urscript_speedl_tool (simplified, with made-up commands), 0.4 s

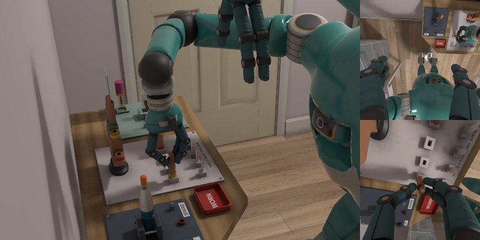R -56 629 943, 7 100 5, 84 -8 54, 12, tips 0 -15 145, 12 14 146, -12 13 147. L 76 276 697, 0 100 0, -25 0 97, 126, tips 0 75 145, 12 -74 147, -12 -74 147. Base. Camera 1484, -3 49 87, 100 5 0

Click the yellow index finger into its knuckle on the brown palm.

right: speedl(in_tool([0.000, 0.003, -0.031, 0.00, 0.00, 0.03]), a=5)
right: rq_move(255)
right: set_thumb([0.000, 0.005, -0.001])
right: set_index([0.000, -0.001, 0.000])
right: set_middle([0.000, -0.005, -0.002])
left: speedl(in_tool([0.000, 0.000, 0.000, 0.00, 0.00, 0.00]), a=5)
left: rq_move(0)
left: set_thumb([0.000, 0.000, 0.000])
left: set_index([0.000, 0.000, 0.000])
left: set_middle([0.000, 0.000, 0.000])
set_base([0.000, 0.000, 0.000])
